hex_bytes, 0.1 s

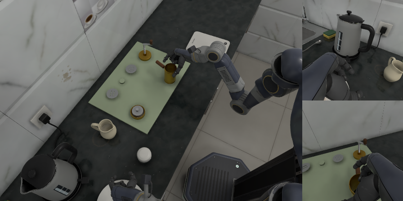R 63 839 651, -59 76 -28, -43 0 90, 56, tips 15 -2 124, 15 95 125, 7 44 74, -10 40 66, -21 39 59. L -129 831 149, -14 71 69, 98 0 21, 26, tips 15 -19 124, 15 -75 125, 6 -44 74, -10 -40 66, -22 -39 60. Base. Camera 1881, -3 87 49, 100 3 0

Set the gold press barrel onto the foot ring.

79783A7C58008008006AB800800800800800800800800800800800800800800800800800800800800800BA1800800800800800800800800800800800800800800800800800800
